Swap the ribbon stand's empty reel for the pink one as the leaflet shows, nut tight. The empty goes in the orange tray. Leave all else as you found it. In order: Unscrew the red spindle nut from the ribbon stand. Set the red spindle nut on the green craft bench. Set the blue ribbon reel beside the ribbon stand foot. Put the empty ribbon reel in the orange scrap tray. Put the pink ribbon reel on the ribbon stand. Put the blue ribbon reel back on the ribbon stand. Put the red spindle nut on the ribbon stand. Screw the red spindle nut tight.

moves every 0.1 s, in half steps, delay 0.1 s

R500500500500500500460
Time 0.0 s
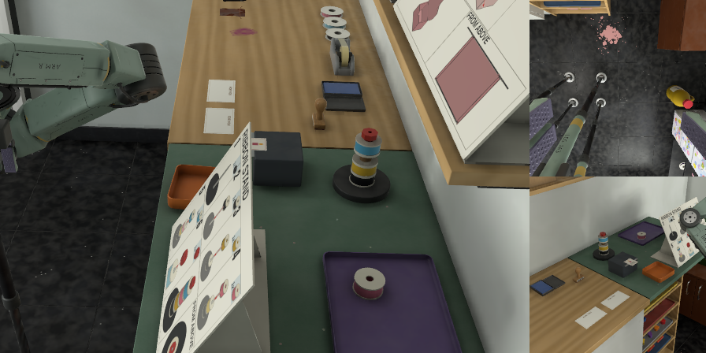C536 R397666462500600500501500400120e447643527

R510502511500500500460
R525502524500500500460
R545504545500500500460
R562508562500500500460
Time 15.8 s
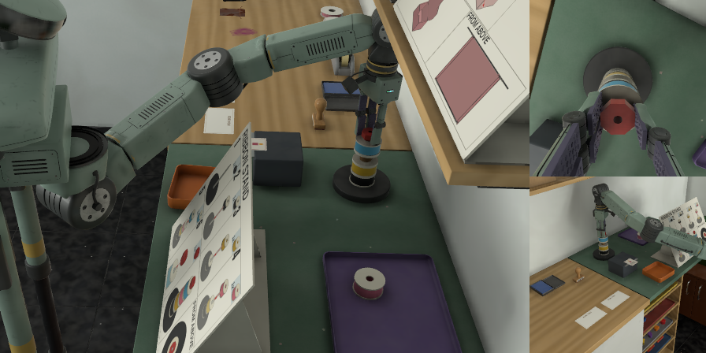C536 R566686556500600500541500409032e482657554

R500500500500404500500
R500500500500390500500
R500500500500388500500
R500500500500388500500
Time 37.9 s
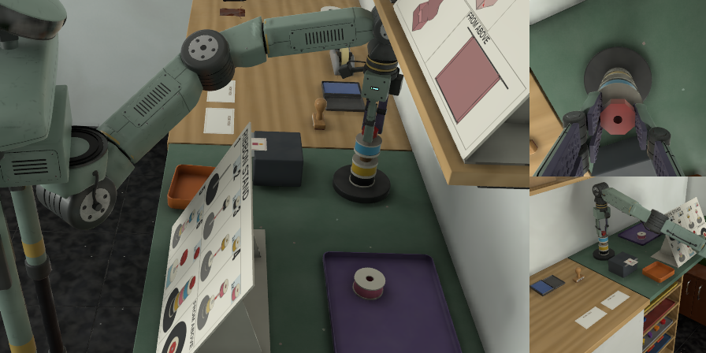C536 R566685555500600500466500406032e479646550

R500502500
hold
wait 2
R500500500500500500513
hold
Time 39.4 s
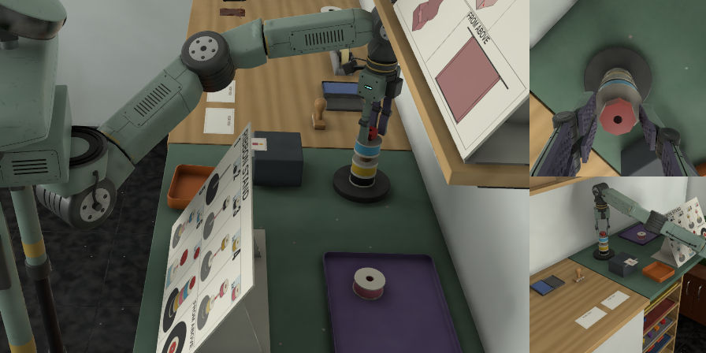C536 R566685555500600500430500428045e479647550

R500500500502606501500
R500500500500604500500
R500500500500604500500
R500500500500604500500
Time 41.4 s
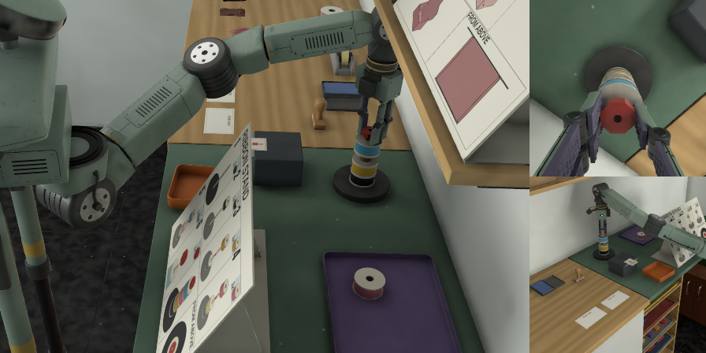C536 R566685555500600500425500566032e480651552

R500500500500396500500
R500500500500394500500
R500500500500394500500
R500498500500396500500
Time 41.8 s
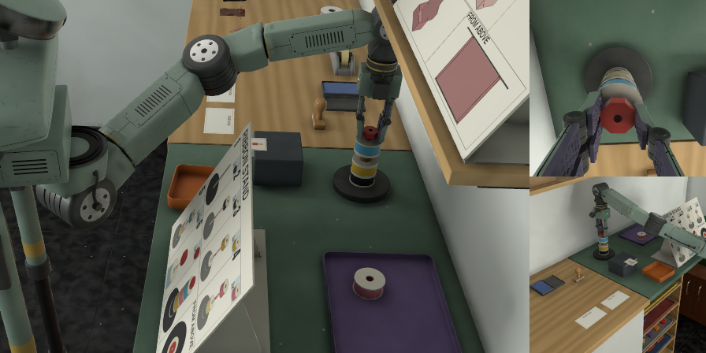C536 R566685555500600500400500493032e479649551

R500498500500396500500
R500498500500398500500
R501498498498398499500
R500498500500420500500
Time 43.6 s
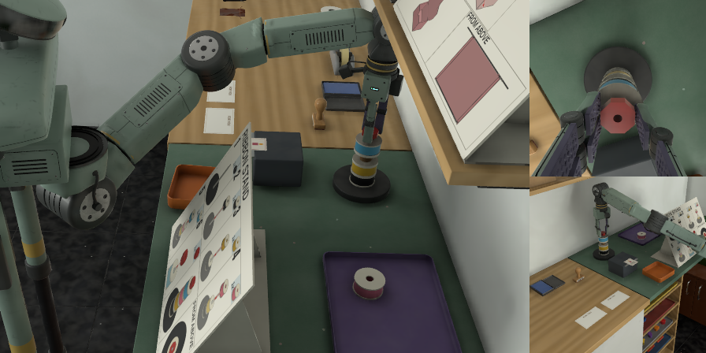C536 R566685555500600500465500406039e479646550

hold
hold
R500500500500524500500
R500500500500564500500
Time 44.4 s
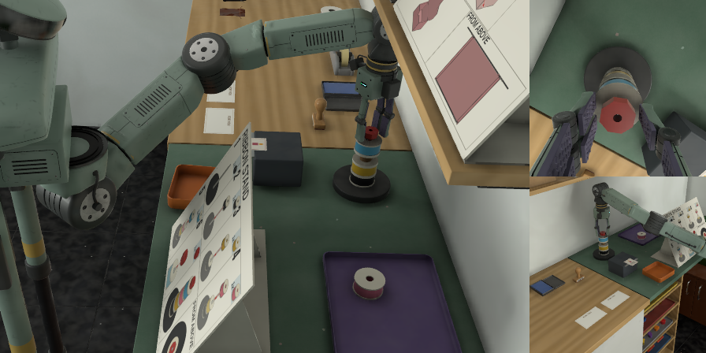C536 R566685555500600500413500451045e479648551

R502500501500604500500
R500500500500604500500
R500500500500604500500
R500500500500604500500
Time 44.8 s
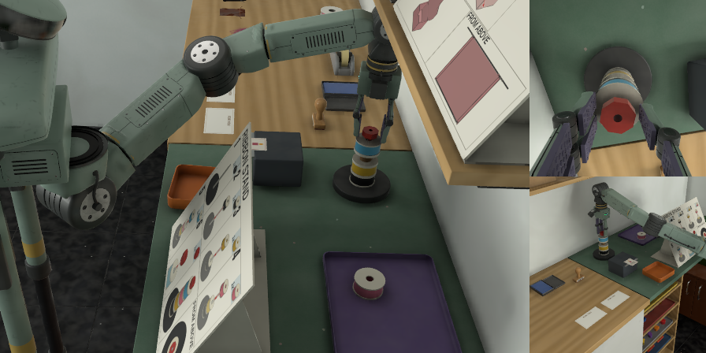C536 R566685555500600500404500528045e480650551

R500500500501602498500
R500500500500604500500
R500500500500580500460
R501502498500536500460
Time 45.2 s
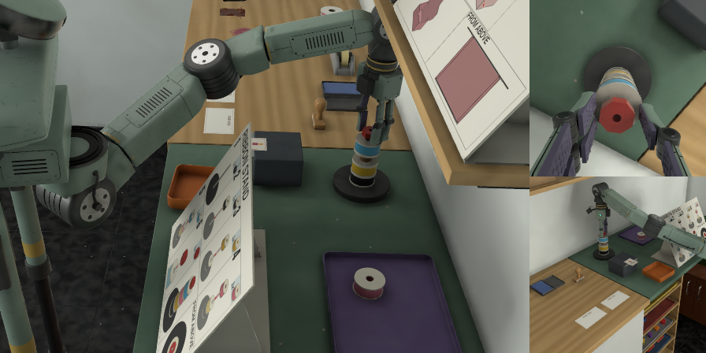C536 R566685556500600500450500587045e480652552

R500500500500508500460
R500500500500500500460
hold
hold
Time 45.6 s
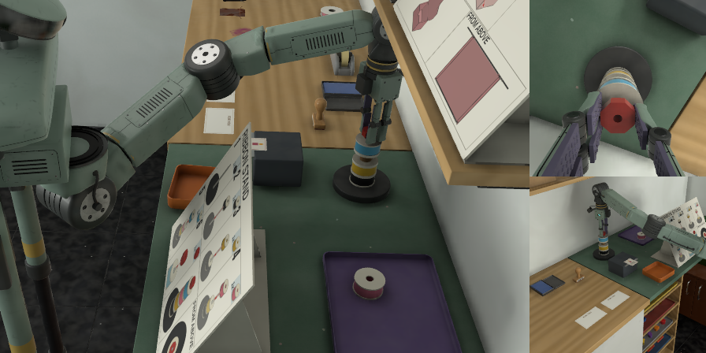C536 R566685555500600500458500591033e480652552

hold
hold
R500500500500476500500
R500500500500436500500
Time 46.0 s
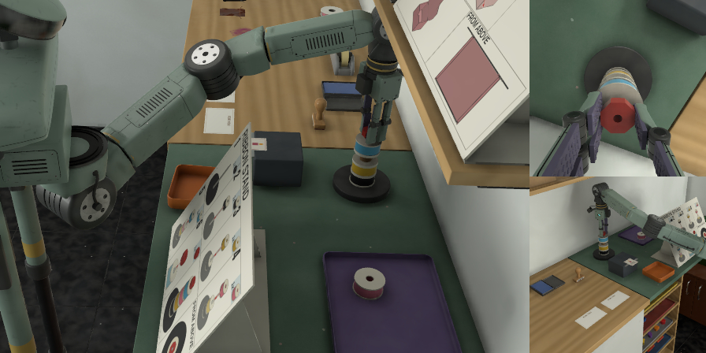C536 R566685555500600500456500590032e480652552

R500500500500408500500
R500498500500398500500
R500498500500398500500
R500498500500396500500
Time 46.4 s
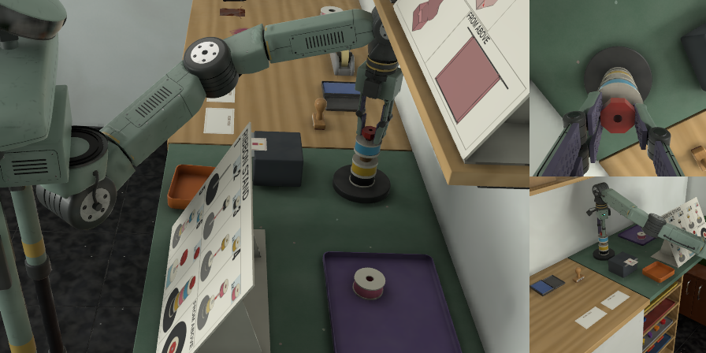C536 R566685555500600500409500542032e480651552

R500498500500394500500
R500500500500396500500
R500500500500396500500
R500498500500398500500
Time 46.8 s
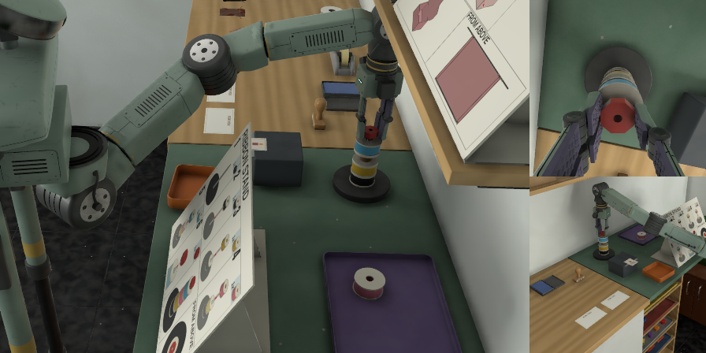C536 R566685556500600500407500465032e479649551

R500498500500396500500
R500500500500396500500
R500500500500420500500
R500498500500462500500
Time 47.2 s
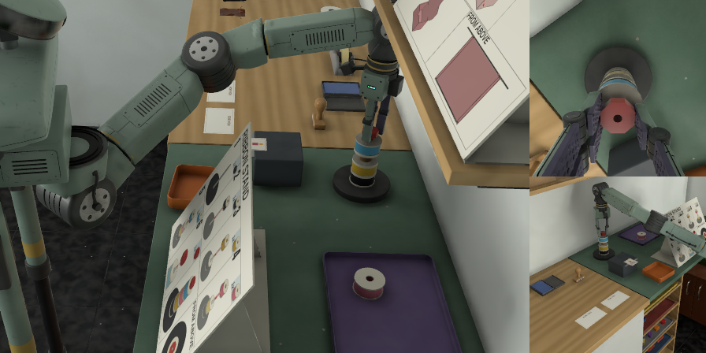C536 R566685555500600500457500410032e479647550

hold
hold
hold
R500492500
R501486494
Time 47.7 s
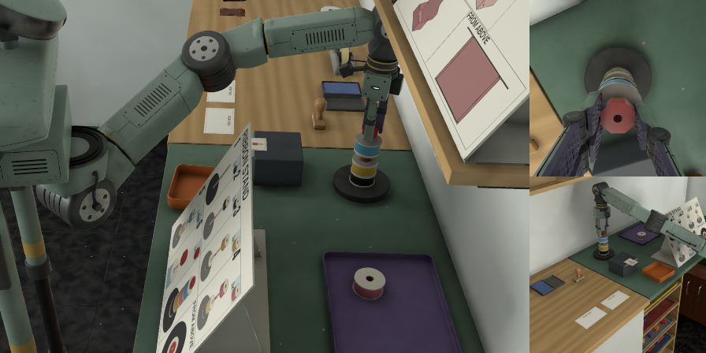C536 R566684555500600500465500406032e479646549

R501480463500508500500
R503482429500516500500
R504498408500520500500
R505518399500522500500
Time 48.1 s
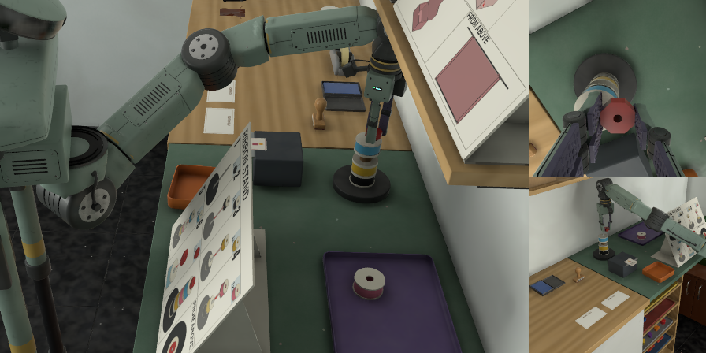C536 R567681545500600501458501409032e480644547

R504540408500524500500
R504556417497526501500
R502576435497524501500
R501590454498522499500e511542525
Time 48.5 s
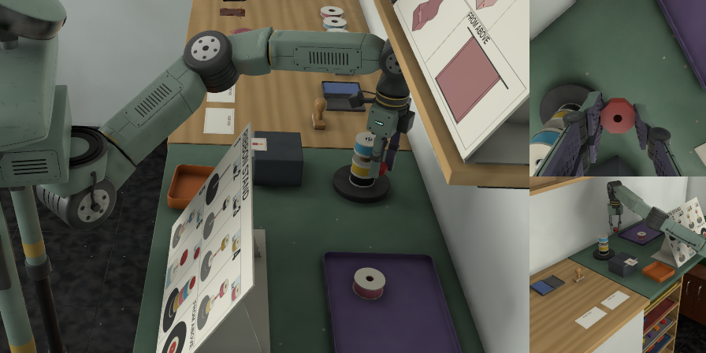C536 R568690526500600501442500418032e481645546

R501600472498518499500e509552530
R501594487498514499500e507546525
R500584496500516500500
R500564500500518500500
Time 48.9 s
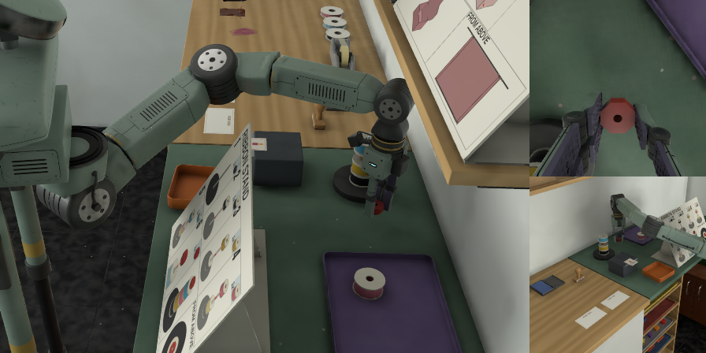C536 R568711520500600500432500427032e483654551

R500540500
R500524500
hold
R500504500
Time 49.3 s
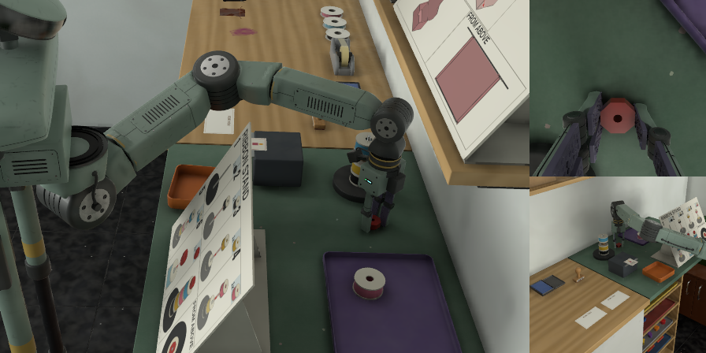C536 R568719520500600500428500431032e484659553

hold
hold
R500504500500502500511
hold
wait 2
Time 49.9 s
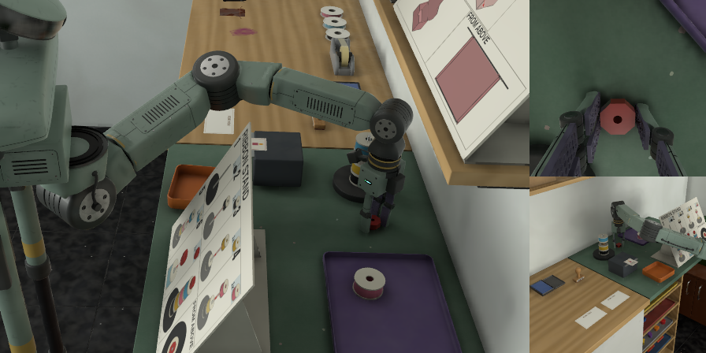C536 R568719520500600500427500432040e483659553

R500490500
R500474500
R500446500500498500533
R500418500
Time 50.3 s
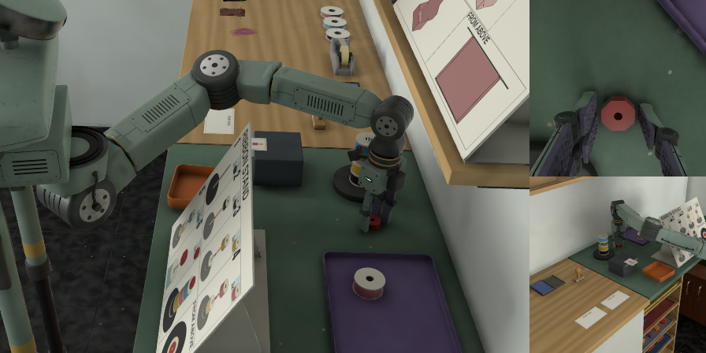C536 R568717521500600500427500432043e483658553

R499400506
R498396514
R498400534
R497414556
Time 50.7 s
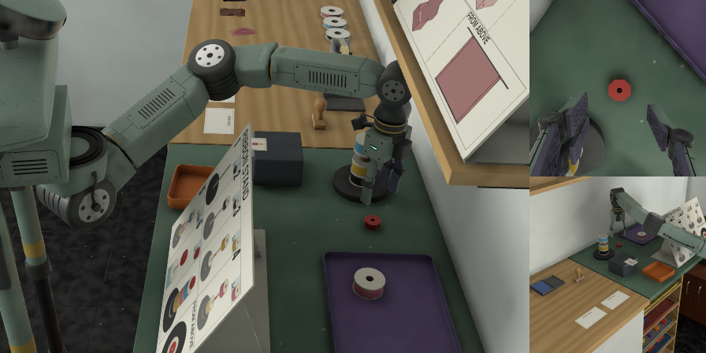C536 R568697522500600500427500431066e482650548

R497436577
R497460595
R497478601
R495490596
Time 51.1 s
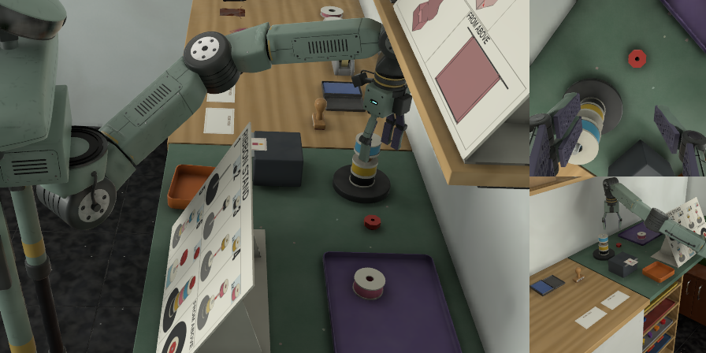C536 R567682538500600500427500431076e481646547

R495500575
R499510552
R500512529
hold
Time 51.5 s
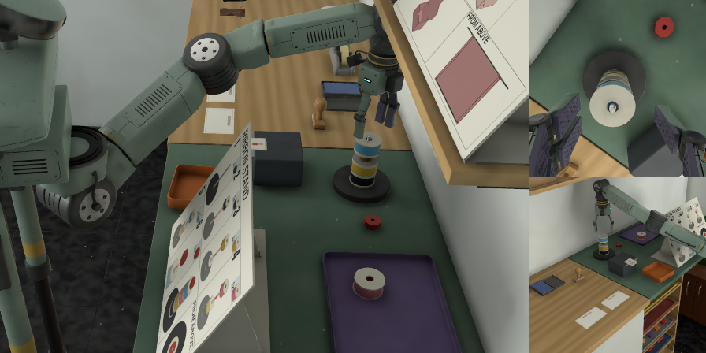C536 R566681554500600499427500431076e480648549

R499500502
hold
hold
R500512500
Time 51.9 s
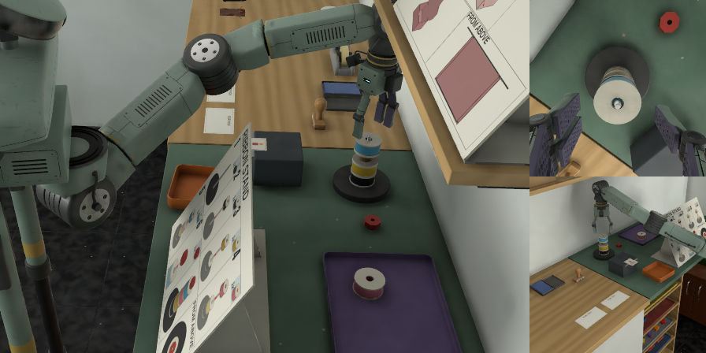C536 R566682555500600500427500431076e480648550

R500526500
R500536500
R501536498500502500478
R501528498
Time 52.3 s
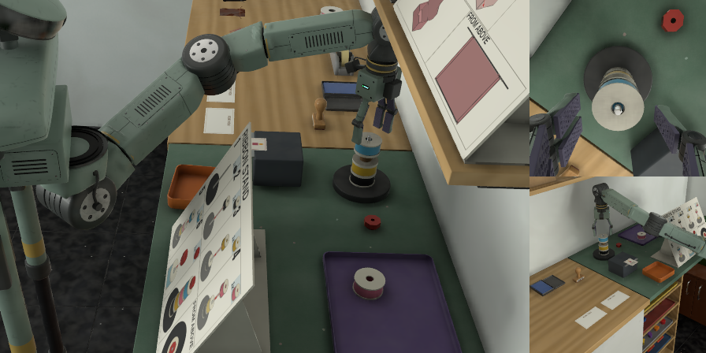C536 R566687556500600500427500431076e479649552

R500518500
R500508500
hold
hold
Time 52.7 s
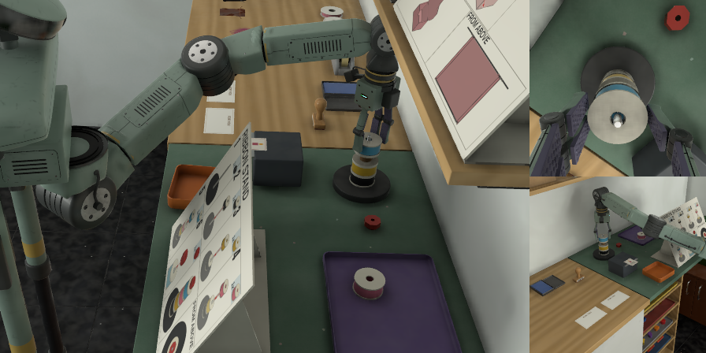C536 R566691555500600500427500432057e478651554

hold
R500500500500500500497
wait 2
R500486500
R500470500
R500452500
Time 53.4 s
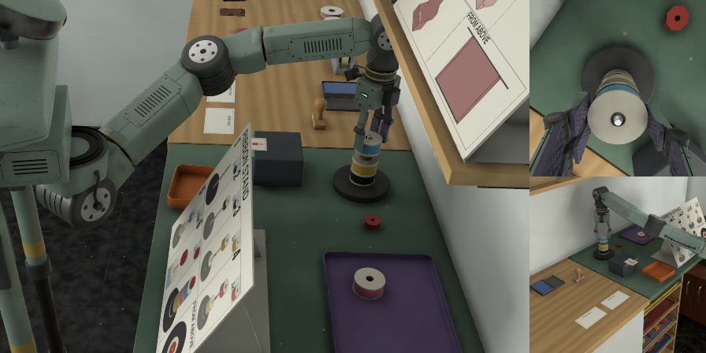C536 R566689555500600500427500432056e478651553

R498442505
R486450531
R475472561
R467500584
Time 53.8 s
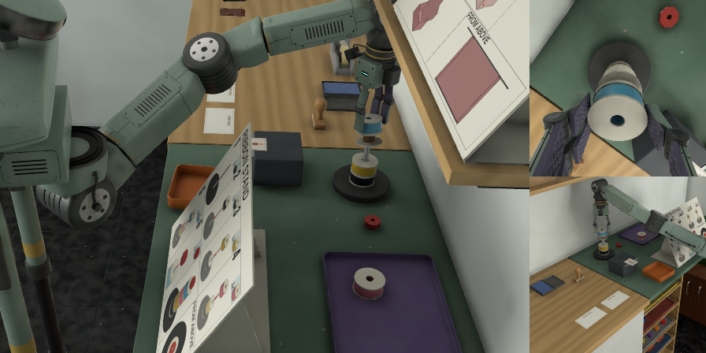C536 R564679559500600500427500432056e480647549

R464522591
R466544581
R470558572
R478576549
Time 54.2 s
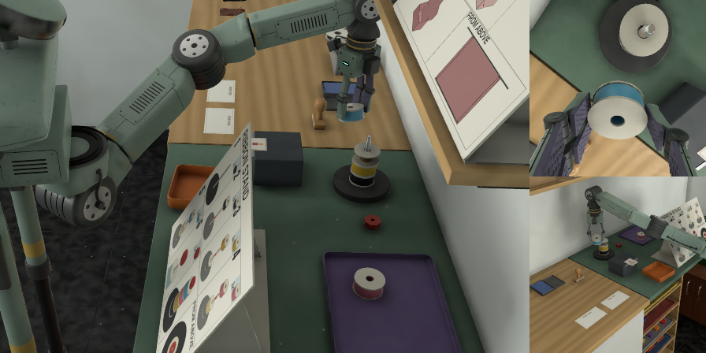C536 R557685578500600500427500432056e474649557

R489590526
R496596509
R498596504
R500578500
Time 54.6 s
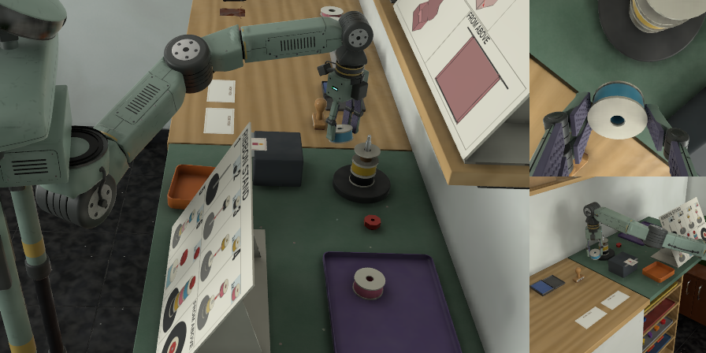C536 R555705583500600500427500432056e467656566

R500562500
R500538500
R500522500
R500512500
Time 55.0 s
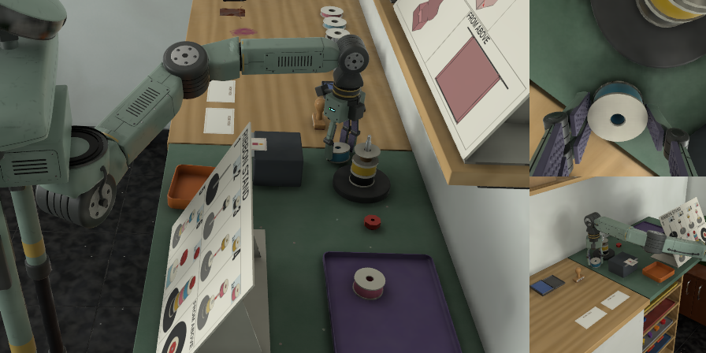C536 R555716583500600500427500432056e466662569

hold
hold
R499504502500500500509
hold
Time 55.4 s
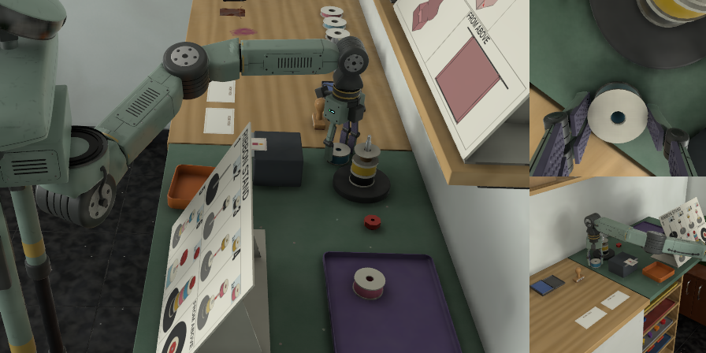C536 R555717583500600500427500432056e466662569

hold
hold
R500488500
R500470500
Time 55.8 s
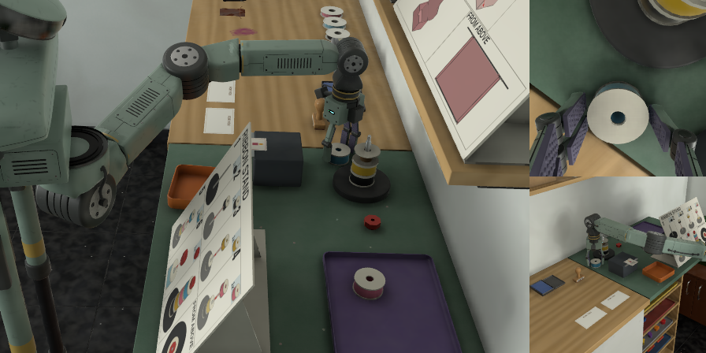C536 R554717583500600500427500432065e465662569

R505448489500500500511
R510430472
R519424456
R523428442
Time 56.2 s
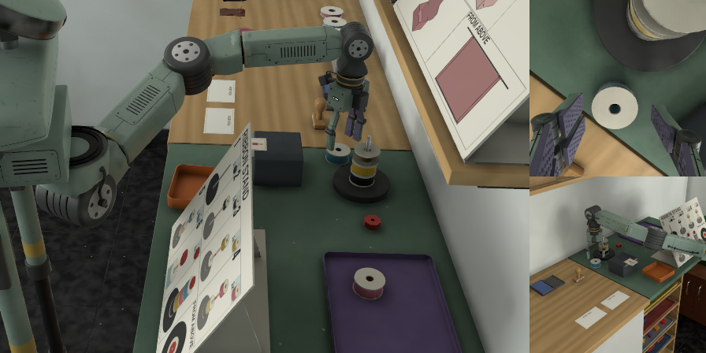C536 R556705579500600500427500432074e467658567

R527434433
R529438430
R528440432
R525448439
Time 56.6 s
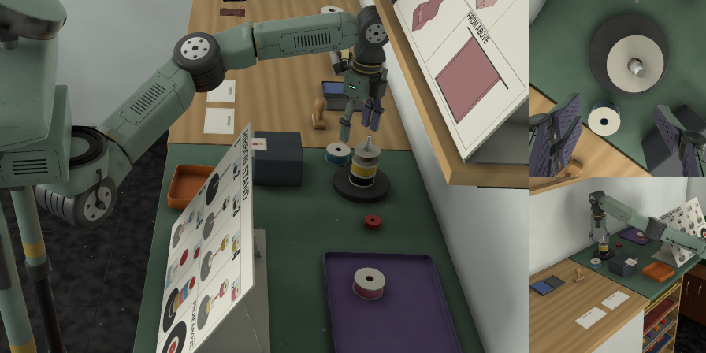C536 R562690565500600500427500432076e474651558

R518460453
R515472467
R508484482
hold
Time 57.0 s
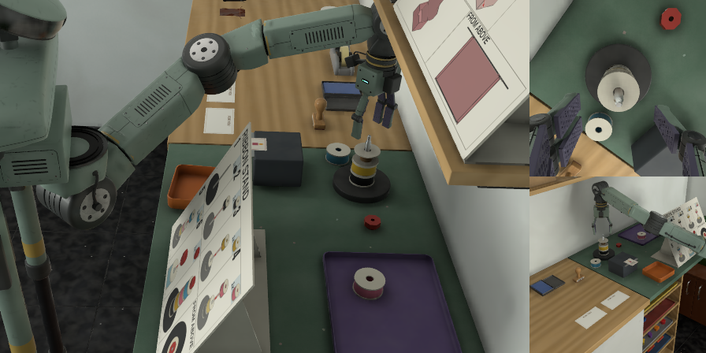C536 R566682556500600500427500432076e479648550

hold
hold
hold
R500526500
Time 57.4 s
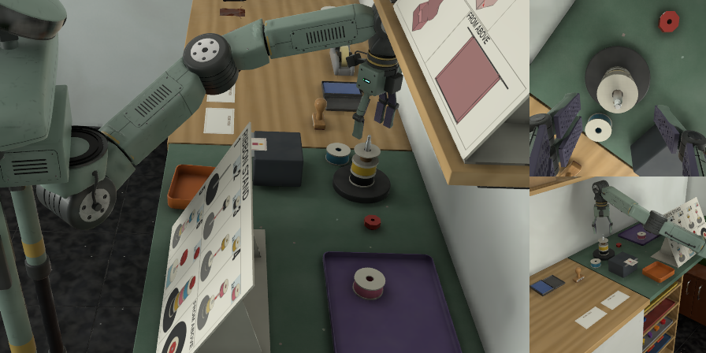C536 R566682555500600500427500432076e480648550

R500552500
R502566501
R502564501500500500478
R500546500
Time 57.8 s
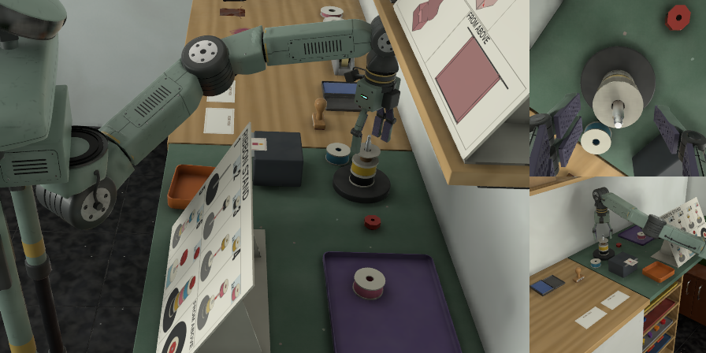C536 R566693556500600500427500432076e478651554

R498524499
R500508500
hold
R500500500
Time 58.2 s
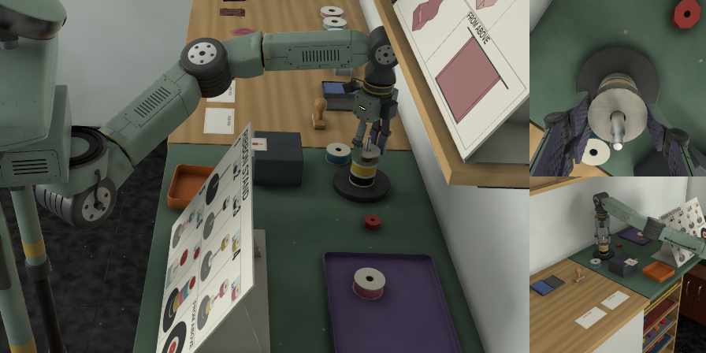C536 R566698555500600500427500432056e477653556

hold
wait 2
R500476500
R500448500
R500420500
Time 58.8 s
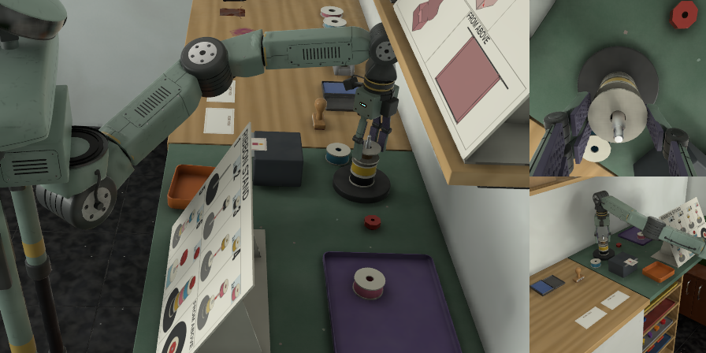C536 R566694556500600500427500432056e478652555

R494410499
R464430493500502500500
R431462489500506500500
R406492489500508500500e408486569
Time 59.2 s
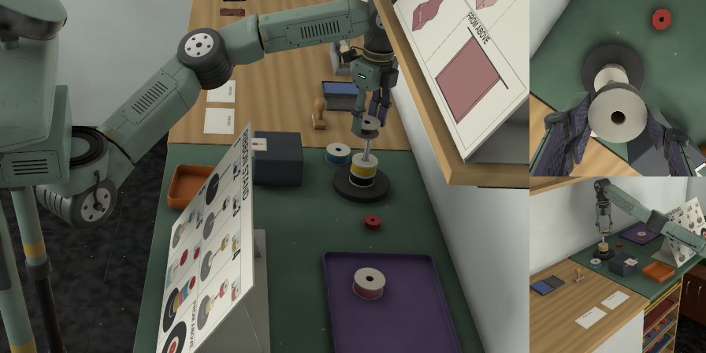C536 R561679554500600500426500433056e477646551

R400510489500508500500e407506572
R400518489499508502500e407508562
R399520486497510503500
R397522485497510501500
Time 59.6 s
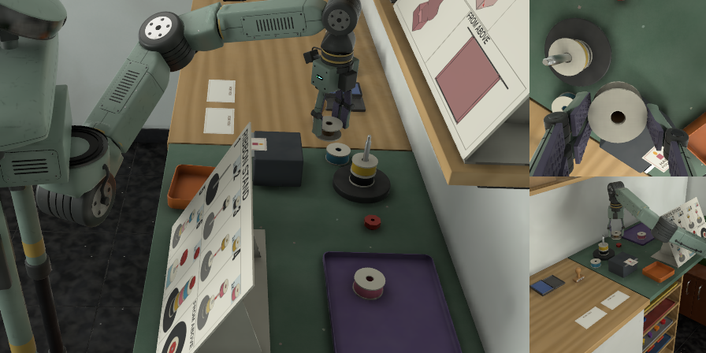C536 R540680552501600501422501437056e456644565

R397524485499508502500
R399522486498508504500e417524535
R399522486497508503500e426544539
R396524487497508501500e421540531
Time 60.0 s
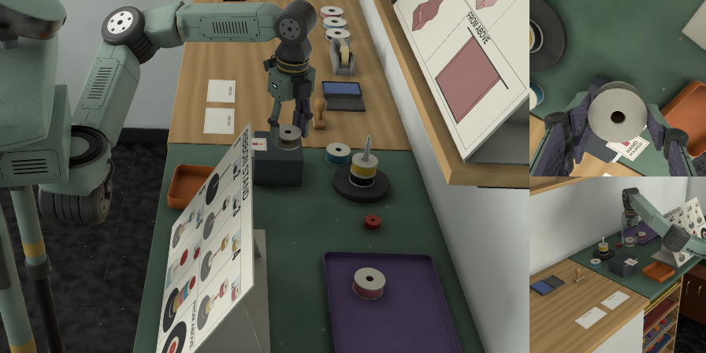C536 R518685548501600501418501443056e436646573

R397522485499508502500e415528519
R397522485499510502500e413520510
R399526486498510504500e407514503
R402534485498508504500
